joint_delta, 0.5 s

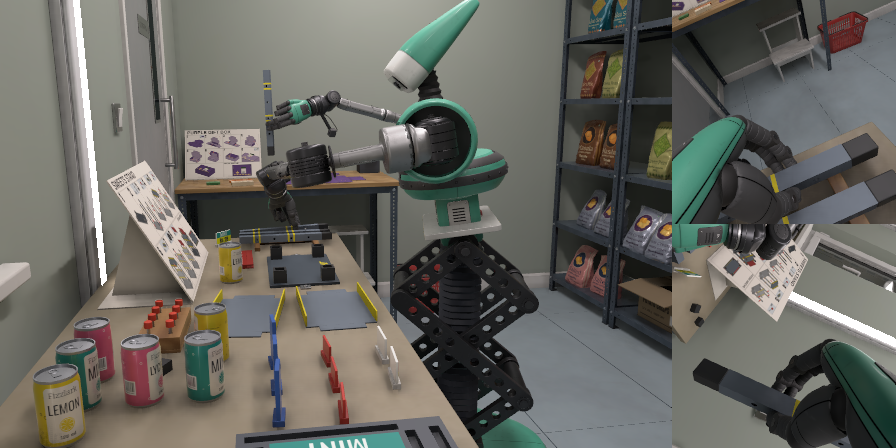R joints 64 91 -39 116 122 -31 -103, 557 -294 1158, 95 1 -31, -1 100 0, 15, tips 15 32 124, 23 61 125, 7 61 125, -10 43 56, -22 42 51. L joints 89 12 -94 77 109 -49 -15, 457 -150 854, -30 -9 -95, -27 96 0, 15, tips 15 -32 124, 24 -62 125, 7 -62 125, -10 -40 62, -21 -39 56. Torso joints 221. Base. Camera 105 1602 1229, 13 -97 -20, -99 -13 -2

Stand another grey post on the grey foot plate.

R489409465560216543729485t502521493i498490497m499490496r500500500l501500500 L621622490666414517534486t503480493i499509497m499510496r500499496l500499496 B500500500
